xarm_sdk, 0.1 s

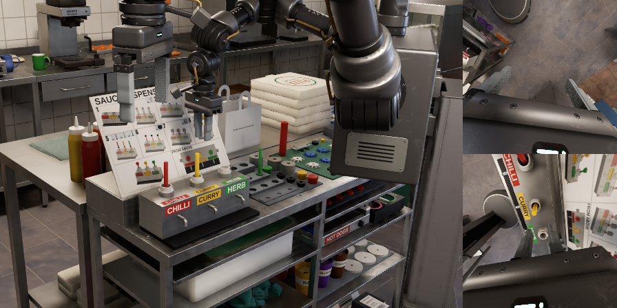R 533 -165 252, 0 -1 -100, 87 -49 1, 29. L 387 503 522, 0 0 -100, 0 100 0, 110. Base. Camera 23 1252 746, 27 -90 -34, -95 -30 3
right.set_servo_cartesian([532.7, -165.1, 251.5, 179.7, 0.7, 60.7])
right.set_gripper_position(220)
left.set_servo_cartesian([386.7, 502.9, 522.4, -179.9, 0.0, 180.0])
left.set_gripper_position(850)
base.move(0.0, 0.0, 0.0)

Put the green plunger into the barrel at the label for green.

right.set_servo_cartesian([515.0, -231.9, 237.4, 179.7, 0.7, 60.7])
left.set_servo_cartesian([386.7, 500.9, 522.9, -180.0, 0.0, 179.9])
